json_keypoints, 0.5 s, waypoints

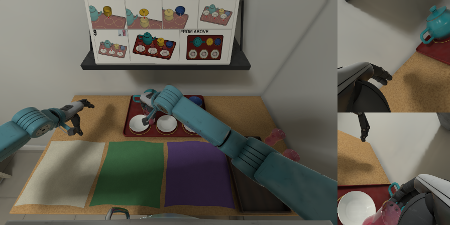R 519 87 113, 11 8 -99, 81 56 14, 42, tips 15 17 124, 21 73 125, 4 74 125. L 493 358 93, 17 -1 -99, -98 9 -17, 96, tips 16 18 119, 21 -111 121, 4 -112 122. Base. Head 0 52. Camera 124 0 614, 61 0 -79, 0 -100 0
{"right": {"points": [506.4, 77.3, 232.3, 494.3, 69.6, 109.3, 544.5, 104.4, 117.6], "thumb": [15.2, 16.8, 124.1], "index": [21.1, 73.2, 125.1], "middle": [3.9, 73.8, 125.1]}, "left": {"points": [472.6, 359.1, 211.0, 436.3, 362.7, 82.8, 550.1, 352.5, 102.8], "thumb": [15.5, 18.2, 119.3], "index": [21.4, -111.4, 121.2], "middle": [3.8, -112.2, 122.4]}, "base": [0.0, 0.0, 0.000], "head": [0.001, 0.909]}

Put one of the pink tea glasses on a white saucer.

{"right": {"points": [509.8, 130.3, 222.5, 504.5, 126.1, 100.3, 541.2, 156.1, 107.1], "thumb": [16.7, 28.8, 122.4], "index": [21.3, 65.7, 124.6], "middle": [4.1, 69.4, 124.2]}, "left": {"points": [472.5, 359.3, 211.0, 436.2, 362.8, 82.8, 550.0, 352.5, 102.8], "thumb": [14.6, 17.7, 120.1], "index": [21.3, -111.2, 121.3], "middle": [3.8, -112.2, 122.3]}, "base": [0.4, 0.0, 0.000]}
